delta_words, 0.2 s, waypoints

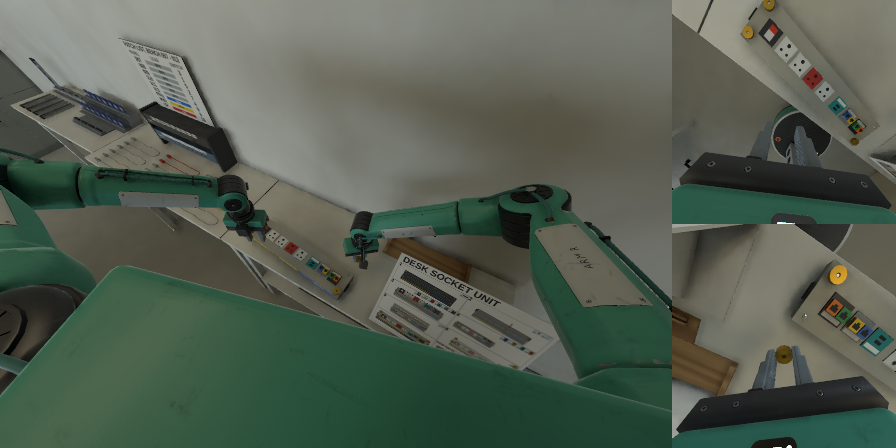R 84 751 367, 1 100 1, -99 1 -16, 23. L -257 620 376, 0 100 -1, 100 0 -4, 32. Base. Head 14 55. Camera 855, 0 82 57, 100 0 0

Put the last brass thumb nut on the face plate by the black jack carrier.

R left 33 near 26 tipnear 1 ccw 16 close 23 L right 0 B500500500
